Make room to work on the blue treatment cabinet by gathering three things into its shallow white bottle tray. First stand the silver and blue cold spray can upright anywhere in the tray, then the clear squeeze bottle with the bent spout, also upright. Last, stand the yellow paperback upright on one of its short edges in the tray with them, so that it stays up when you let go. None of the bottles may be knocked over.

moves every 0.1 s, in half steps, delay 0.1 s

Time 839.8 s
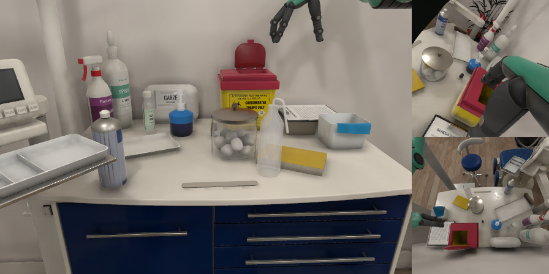C522 R573512513500600500400500497119t521486652i530630654m506630655

hold
R485504492498506501500t500506501i500494501m500494500
R460508480492514502500t500511501i500489501m500488500
R436514468488522502500t500511501i500488500m500488500
R421518462487526505500t500506500i500495500m500490500
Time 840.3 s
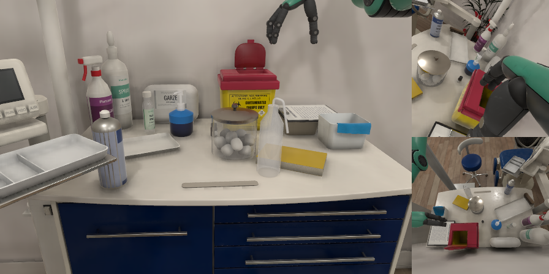C522 R565514509499600495400499507102t521496653i530618655m506620654

R415520454485528506500t500505500i500496500m500495500
R413520451485530506500t500505501i500497501m500499500
R414518448486530507500t500514501i500490501m500497500
R416518447484530508500t500502500i500499500m500499500
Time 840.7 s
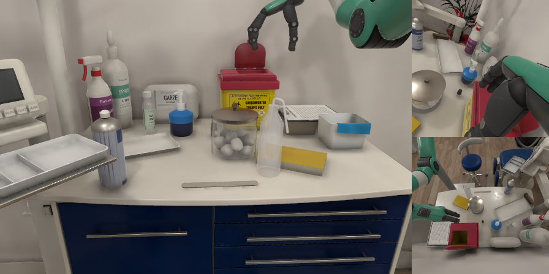C522 R544518496491598484405497532085t521507654i530611656m506614654

R416516443484528508500t500507500i500497500m500496500
R417514442484526508500t500494499i500504499m500501500
R420512438484526508500m500501500
R422512437484526508500
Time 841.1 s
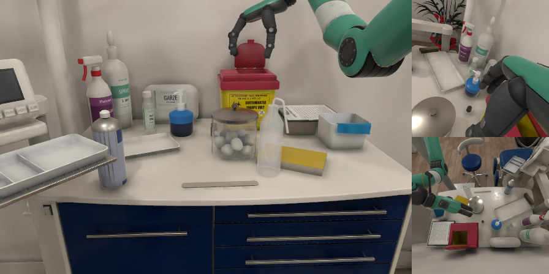C522 R528521485483596477413497549089t521504653i530613655m506614655

R421512435485526510500
R423512435485524510500
R423512435485524510500
R421512435485524510500
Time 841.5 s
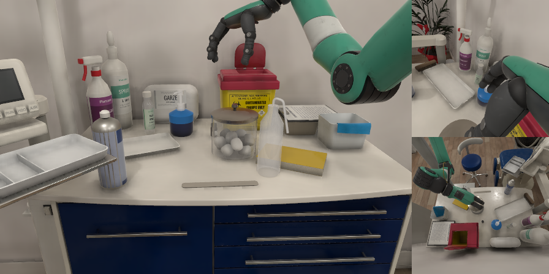C522 R508523468470591470426498568092t521502653i530614655m506614654

R421512435488522511500
R421512435488520511500
R421514435489520510500
R421514435490520512500
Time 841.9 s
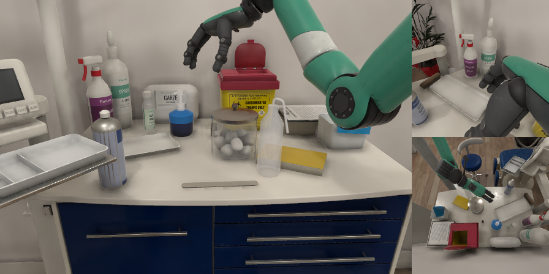C522 R492526456460586468437499578092t521502653i530614655m506614654

R421514435492518511500
R421516435493516508500
R420516434493516508500
R422516433494514510500
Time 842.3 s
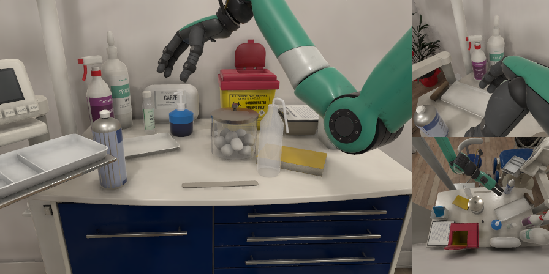C522 R471529439449580470449500586092t521502653i530614655m506614654

R425518435495512507500
R427518439497510506500
R437522449498508505500
R451528463497506504500
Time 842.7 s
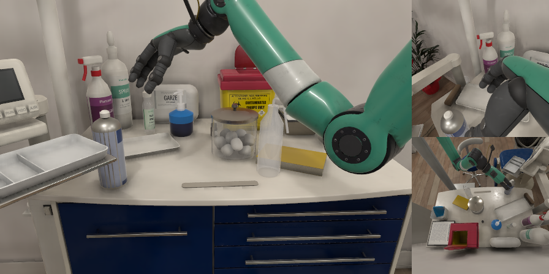C522 R458533428444578472455500589092t521502653i530614655m506614654

R470524477499504503500
hold
R499500498
hold
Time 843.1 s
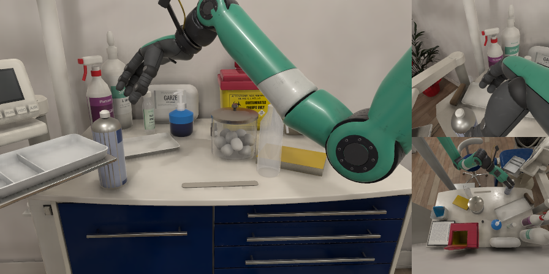C522 R454536425442577472456500590092t521502653i530614655m506614654

Rt500501500i500499500m500499500
R493514495t500506500i500495500m500495500
R480536488i500495500
R468558483t500505500i500495500m500495500
R464572478t500501500i500499500m500499500
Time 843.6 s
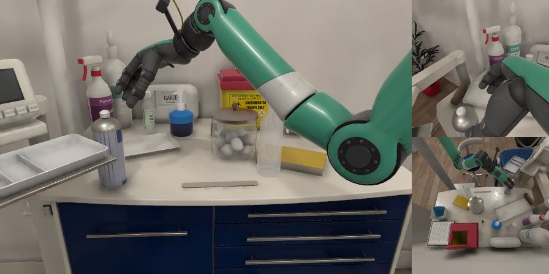C522 R450543423443577472456500590081t522508653i530609655m506609654

R464574478t500509500i500494500m500497500
R468566483t500502500i500498500
R473554487t500507500i500495500m500497500
R479542491t500497500i500501500m500499500
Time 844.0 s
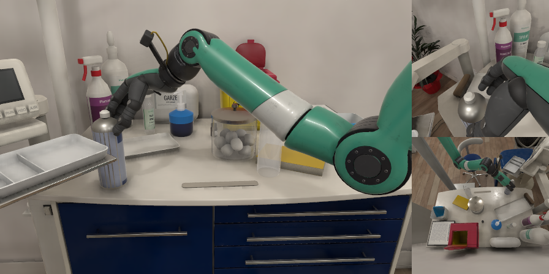C522 R442558419443577472456500590073t522512653i530605655m506607655

R487526493
hold
hold
hold
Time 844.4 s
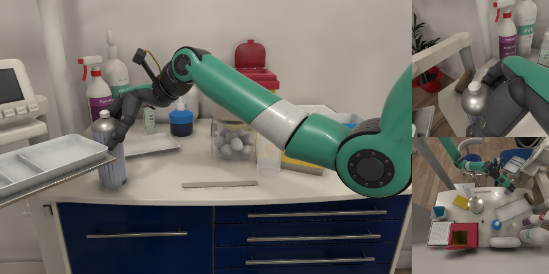C522 R441561418442577472456500590076t521510653i530606655m506606655

R500500500t500501500i500499500m500499500
Rt500506500i500494500m500494500
Rt500512500i500488500m500488500
Rt500512500i500488500m500488500
Rt500502500i500498500m500499500
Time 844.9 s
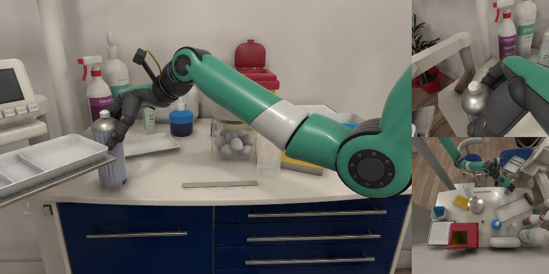C522 R441561418442577472456500590061t522517653i530598655m506598655

Rt501515498i500492499m500498499
Rt502529495i500484498m500493498
Rt502534493i500479496m500490497
hold
Rt503535492i499475495m500486497
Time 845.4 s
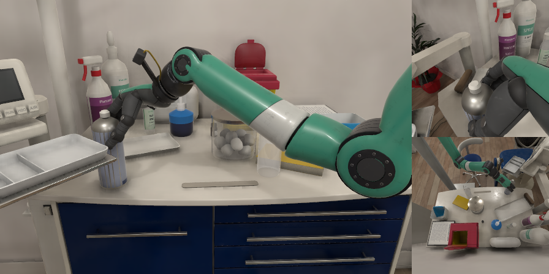C522 R441561418442577472456500590059t521519653i530597655m506598654

hold
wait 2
R500494500
R497472504
R489448513
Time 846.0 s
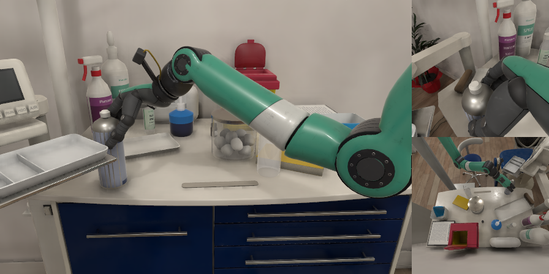C522 R440557419442577472456500590058t521519653i530597654m505598654

R466446538
R443458564500502500500
R432472577500504500500
R429484580500504500500
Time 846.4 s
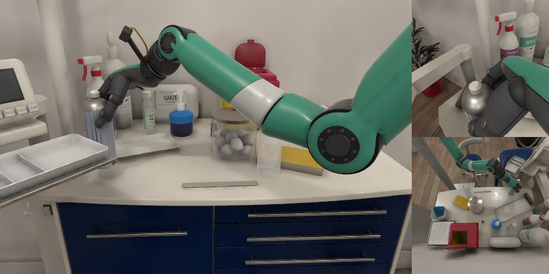C522 R428550433442577473458501591058t521519653i530597654m505598654

R427492581500506500500
R430494582501508502500
R435498577501510502500
R442504571503512501500
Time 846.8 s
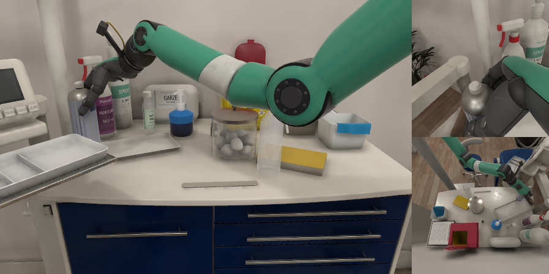C522 R414550448441577474461501592058t521519653i530597654m505598654

R460514553503510501500
R478524532503506501500
R490518516
hold
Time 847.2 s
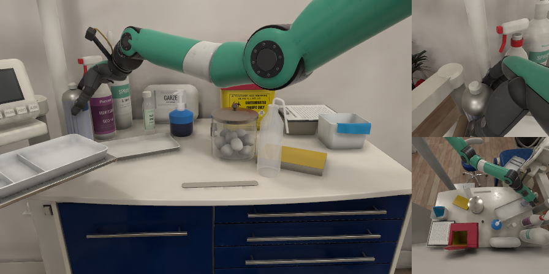C522 R408554456440577477465501594058t521519653i530597654m505597654

hold
R502500499500502500500
hold
hold
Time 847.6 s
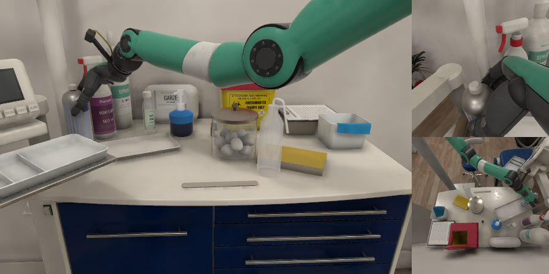C522 R408554457440577478466500594058t521519653i530597654m505597654

R500518500
R499534498
R499532498
R500516500
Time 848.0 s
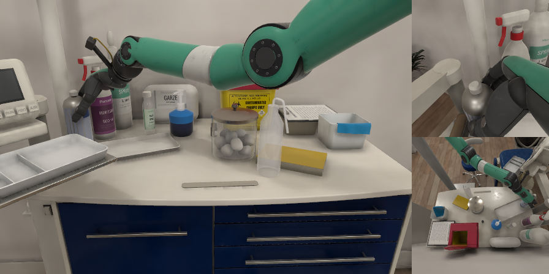C522 R408560456440577478466500594058t521519653i530597654m505597654

R501506502
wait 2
R500502500t502528495i500482497m501490498
Rt500509499i500494499m500497499
Rt500499500i500501500m500501500
Rt500499500i500501500m500501500
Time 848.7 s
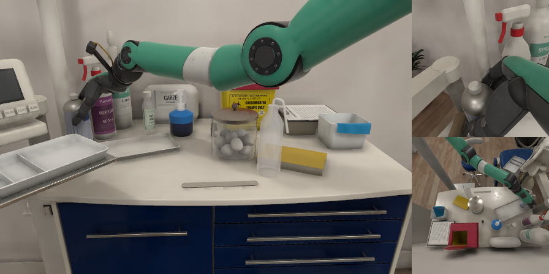C522 R408560456440577478466500594061t521517653i530598654m505598654

Rt500499500i500502500m500502500
Rt500499500i500502500m500502500
Rt500494500i500506500m500506500
Rt500493500i500506500
Rt500496500i500503500m500503500
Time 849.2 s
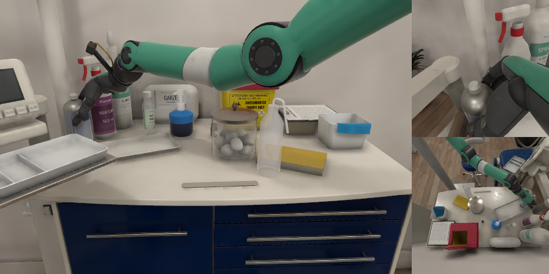C522 R408560456440577478466500594070t522513653i530603655m505603654

hold
Rt500501500
hold
Rt500501500
hold
Rm501500500
R503496501t500497500i500503500m501503500
R514480504t500493500i500508500m500508500
R529462507t500493500
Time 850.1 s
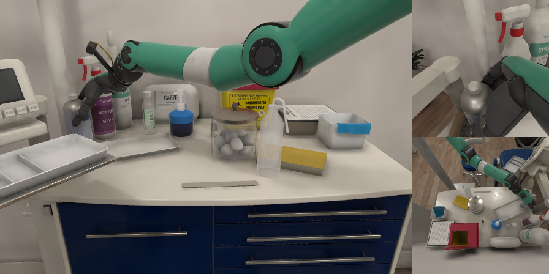C522 R408560457440577478466500594076t521510653i530606655m506606654

R550452510501502502500
R572452507499504503500
R591464502497504504500
R603476498498506505500
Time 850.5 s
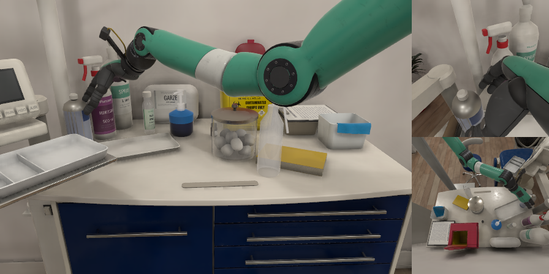C522 R421549459438576480469499595088t521504653i530612655m505612654

R606488492498506505500
R606490487498508505500
R607492484497508506500
R606492478497508508500
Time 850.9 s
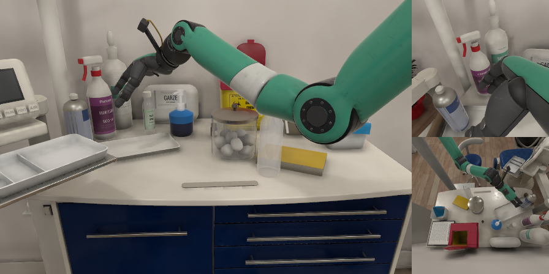C522 R444546457433573484475498597088t521504653i530612655m505612654

R604492475497508508500
R605492472496510509500
R604490470496510509500
R602488467496510509500
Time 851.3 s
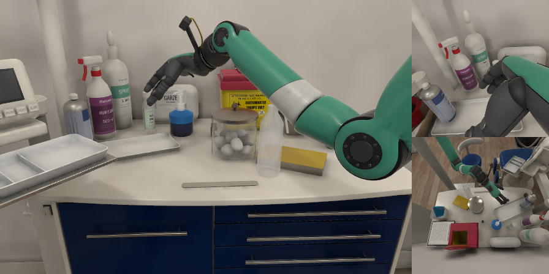C522 R467544451427568488483499599088t521504653i530612655m505612654

R602488467496510509500
R600486468497510511500
R601484469497510511500
R602484471499510512500
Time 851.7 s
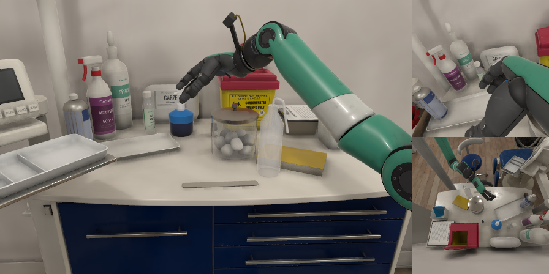C522 R492540444421561494493500600088t521504653i530612655m505612654

R603484473499512512500
R604484475499512512500
R605488476499512512500
R605492476499514512500
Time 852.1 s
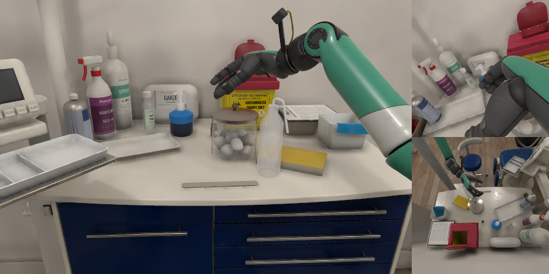C522 R512536439416554501501499600088t521504653i530612655m505612654

R604498475500514509500
R603504473501516506500
R602512471499516503500
R599520468498516501500
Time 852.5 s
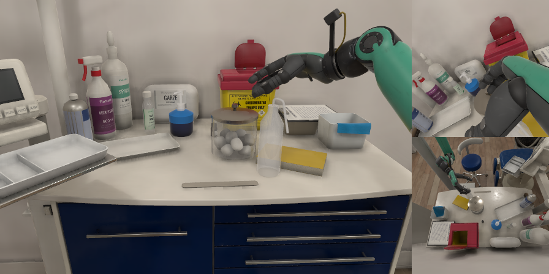C522 R538537433414549513514499599088t521504653i530612655m505612654

R594526469499518498500
R586528470499516498500
R561534479499512498500
R535536489499510498500
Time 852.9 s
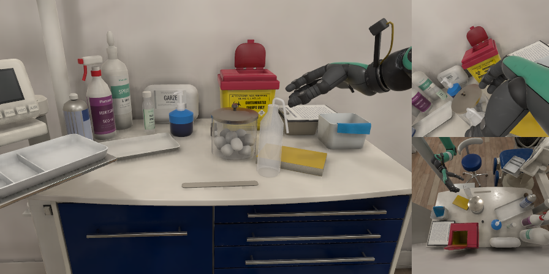C522 R555541427416549521524499597088t521504653i530612655m505612654

R515524494497506499500
hold
hold
hold
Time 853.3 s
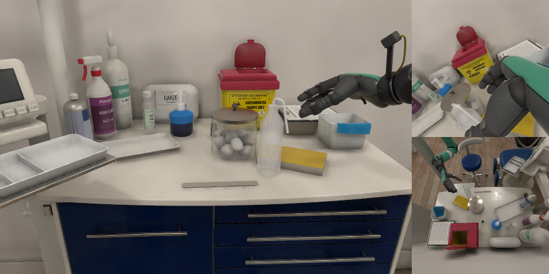C522 R558545426416550524527500596088t521504653i530612655m505612654

R485518506t500503500i500497500m500497500
R467540511t500505500i500495500m500495500
R455552513t500505500i500495500m500495500
R450558513t500504500i500495500m500495500
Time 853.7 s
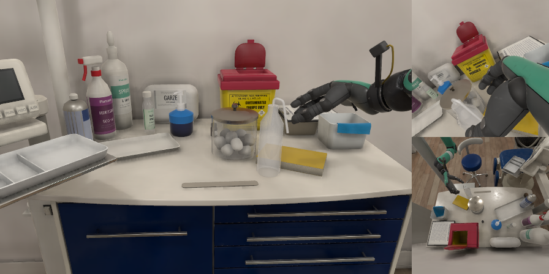C522 R550554429417550523527501596079t522509653i530607655m506608654

R452554512t499500500i500499500m500499500
R459546512t500509500i500494500m500497500
R467536511t500501500i500498500
R474528507t500506500i500495500m500497500
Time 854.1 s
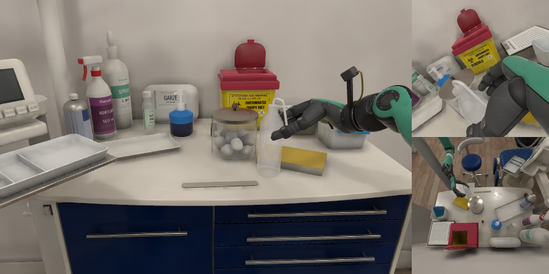C522 R542564431417550523527500596071t521513653i530603655m506604654

R488514502t500498500i500501500m500499500
hold
R500500500
hold
Rt500502500i500497500m500497500
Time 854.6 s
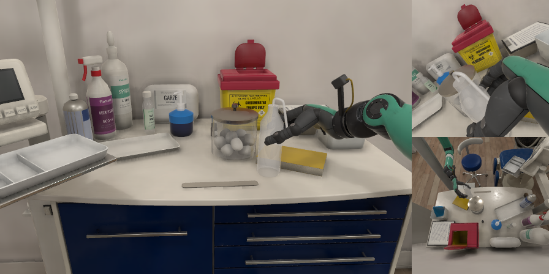C522 R541565431417550524528500596071t521512653i530603655m506603654

Rt500508500i500491500m500492500
Rt500511500i500488500m500488500
Rt500511500i500489500m500489500
Rt500503500i500499500m500495500
Rt501510499i500494499m500498499
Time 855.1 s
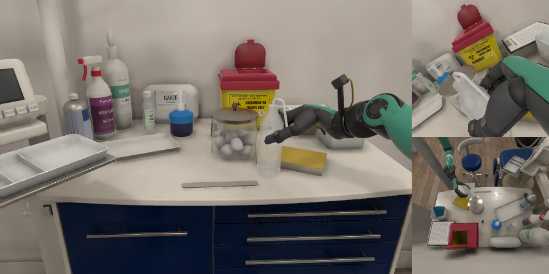C522 R541565431417550524528500596055t521519654i530594655m506594655

Rt502523496i500487498m500495498
Rt502533492i500480495m501490497
hold
Rt502533492i499477495m501486497
Rm500486497
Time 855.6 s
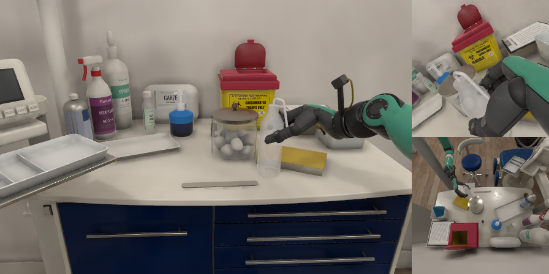C522 R541565431417550524528500596052t521521653i530593654m506594655

hold
hold
R495472498t503532493m500487497
R484446499
R456438498t503530493i500479496m501488497
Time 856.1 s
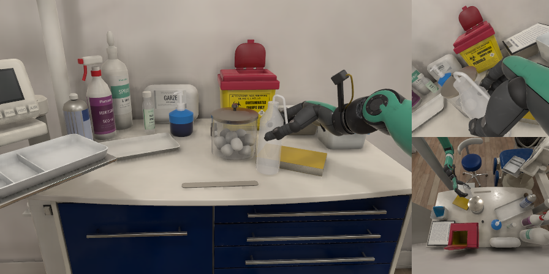C522 R539559431417550524528500596052t521521653i530593654m505594655

R426444496i500480496m501489497
R407450499t503529494i500481496
R401460505500502500500t503528494
R397470516500504500500
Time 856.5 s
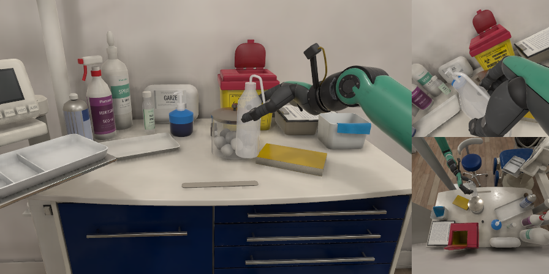C522 R520549431417550525529500596052t521521653i530593655m506594655

R399480526501506502500
R402490541501508502500t503527494i499482496
R407498551500510500500
R413502562500512500500t503528494
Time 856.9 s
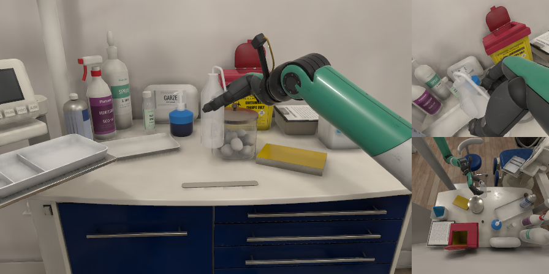C522 R496547441419550531536500593052t521521653i530593655m506594654

R416504569500512500500t503530494i500481496
R421506573500514500500t503531493i500480496
R424508574500516500500
R426512575500514500500
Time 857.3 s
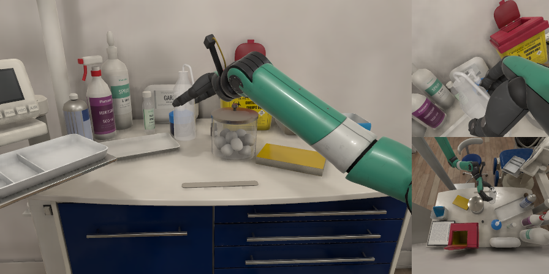C522 R480548456422550538544500590052t521521653i530593655m506594654

R428516578500514500500
R434522573499514498500
R441530565499514498500
R457534552500510500500
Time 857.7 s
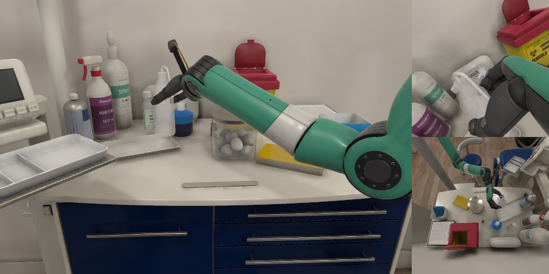C522 R464554473427550547554500584052t521521653i530593655m506594654

R472534537500506500500
R490524519500504500500
hold
R504502500
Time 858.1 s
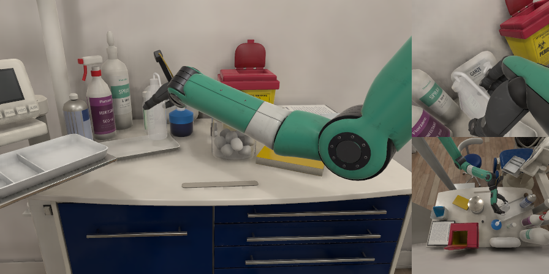C522 R461557476428550549556500583052t521521653i530593655m506594654

Rt503530494
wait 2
R501500502
R501502502
hold
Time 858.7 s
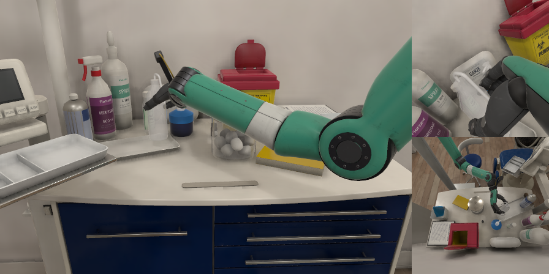C522 R461558477428550549556500583052t521521653i530592655m506594654

hold
hold
R500516500t503529494i499481496
R500534500
R502532499
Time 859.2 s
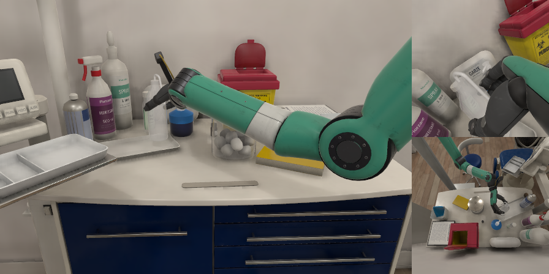C522 R461562477428550549556500583052t521521653i530593655m506594654

R502520499
hold
R500502500
hold
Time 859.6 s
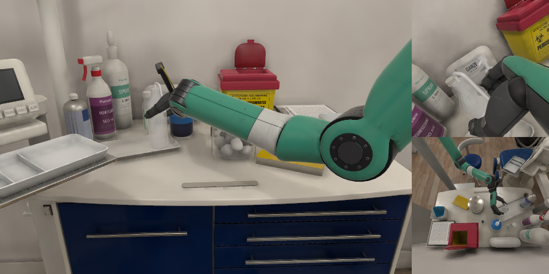C522 R461564477428550549556500583056t522518653i530594655m506594655

hold
R500502500t501515498i500490499m500494499
Rt499500500i500499500m500499500
Rt500499500i500501500m500501500
Rt500499500i500502500m500502500
Rt500499500i500502500m500502500
Rt500498500i500502500m500503500
Rt500494500i500506500m500506500
Rt500496500m500505500
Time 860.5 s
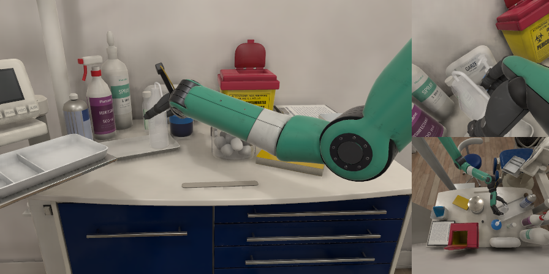C522 R461565477428550549556500583062t522516653i530597655m505598655

Rt500498500
hold
Rt500501500
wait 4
R499498498
hold
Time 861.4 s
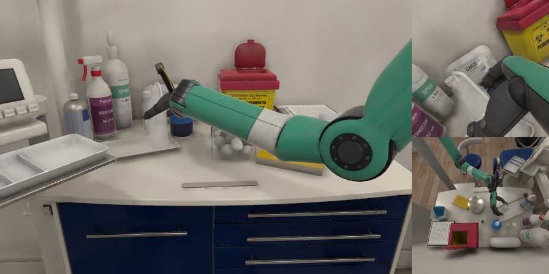C522 R461564477428550549556500583066t522515653i530601655m505601655

hold
hold
R515486490t500495500i500506500m500506500
R533470481499500498500t500489500i500511500m500511500
R550458474498500496500t500484500i500516500m500516500
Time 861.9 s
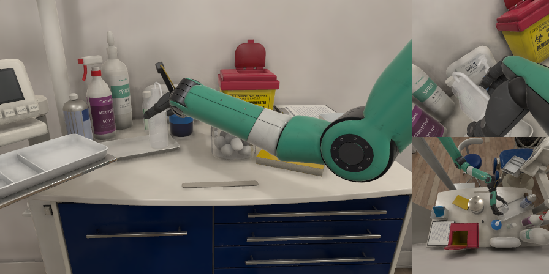C522 R465561474428550548556500583077t522510653i530607655m505607655

R564452471496498493500t500482500i500516500m500517500
R578450472495496487500t500482498i500515499m500517499
R585452478493494483500t500488498i500511499m500513500
R589454480492494481500i500507499
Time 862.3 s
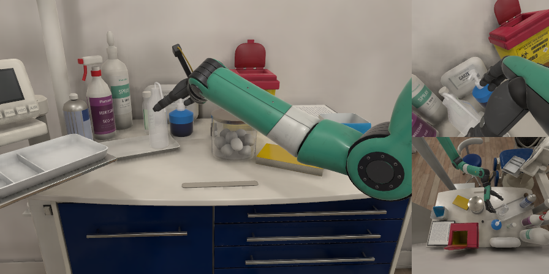C522 R481551468432558545554498584119t521489652i530627654m505628654

R592458481492496480500
R593464483491496478500
R595470486490496476500
R597478487487496475500
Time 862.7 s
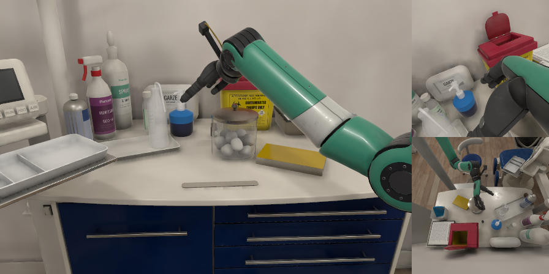C522 R499544464439569539551496586119t521486652i530628654m505631655

R599488486486496473500
R599502486484496474500
R597512483484498474500
R594522480485498476500
